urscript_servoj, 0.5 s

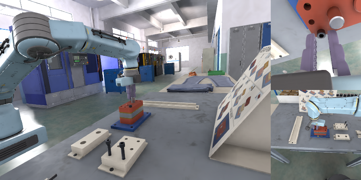R joints -86 -64 -103 86 -92 96 59, 375 -482 101, 0 0 -100, -98 22 0, 17. Torso joints 500. Camera -171 -785 237, 87 46 -18, 45 -89 -8
servoj([-1.4975, -1.1199, -1.7978, 1.4929, -1.6059, 1.6827, 1.0373])
rq_move(196)
set_torso([0.500])

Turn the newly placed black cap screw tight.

servoj([-1.4892, -1.1023, -1.8069, 1.5258, -1.5803, 1.6552, 0.0667])
